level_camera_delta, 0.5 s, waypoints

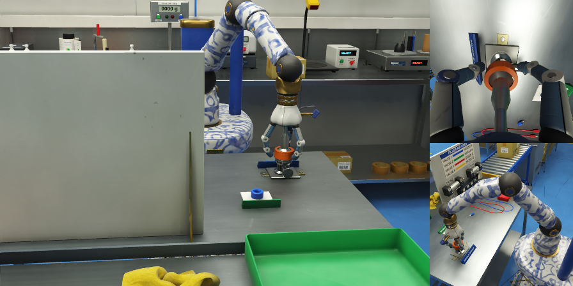R 214 477 1337, 0 100 0, -35 0 -94, 65, tips 0 -41 147, 35 20 146, -35 20 146. Base. Camera 1400, 0 32 95, 100 -1 0

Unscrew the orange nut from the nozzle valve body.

R500500500500626500501t500500500i499500500m500500500 B500500500
